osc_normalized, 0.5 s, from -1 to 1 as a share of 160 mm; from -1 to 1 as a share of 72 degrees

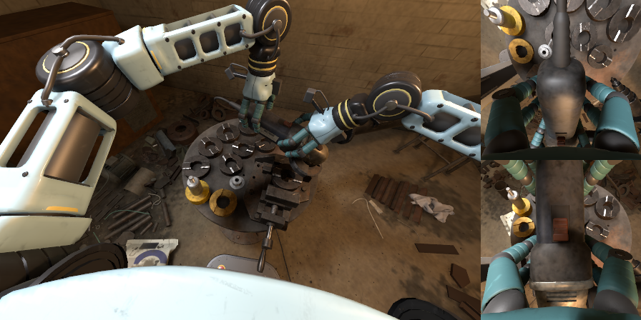R 458 -82 1003, 20 58 -79, 94 -34 -1, 55, tips 19 -36 130, 19 35 131, -19 41 131, -19 -41 131. L 494 19 1031, -2 0 -100, 94 -34 -2, 48, tips 19 32 131, 19 -32 131, -19 -34 131, -19 35 131. Base. Head 9 54. Camera 129 10 1335, 58 9 -81, 15 -99 0

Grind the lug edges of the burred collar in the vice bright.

[0.130, -0.101, -0.032, -0.053, 0.021, -0.164, 0.28, 0.000, 0.000, 0.000, 0.000, 0.000, 0.000, 0.000, 0.000, 0.000, 0.000, 0.000, 0.000, 0.255, -0.155, -0.084, -0.046, 0.018, -0.158, 0.41, 0.000, 0.000, 0.000, 0.000, 0.000, 0.000, 0.000, 0.000, 0.000, 0.000, 0.001, 0.000, 0.000, 0.000, 0.000, 0.000, 0.000]
